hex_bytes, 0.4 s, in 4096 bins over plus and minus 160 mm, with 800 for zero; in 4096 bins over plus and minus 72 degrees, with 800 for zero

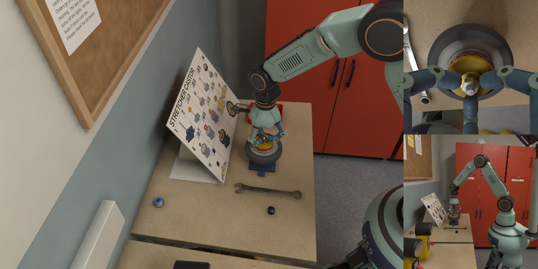R 119 774 715, 0 100 0, 74 0 67, 23, tips 0 -20 133, 17 10 132, -17 10 133. Base. Camera 886, -8 71 70, 99 11 0

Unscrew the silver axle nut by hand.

7FE800804806805C4FE9480083A8017C07D88018317E27FD800800800
